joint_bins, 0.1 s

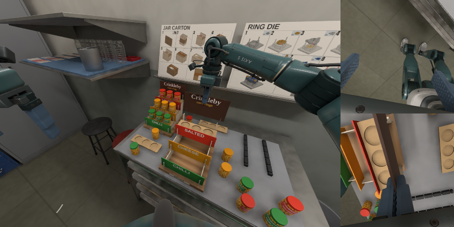R joints 102 28 -87 69 -83 102 -19, 559 -179 310, 0 0 -100, 87 -50 0, 2. L joints 3 125 26 122 -46 92 -139, 296 294 393, 0 0 -100, 0 -100 0, 110. Torso joints 468. Base. Head -2 36. Camera 117 -3 562, 81 -3 -59, -4 -100 0

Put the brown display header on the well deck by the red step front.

127 127 128 128 128 127 129 1 128 128 128 128 128 128 128 255 128 128 128 128 128 128
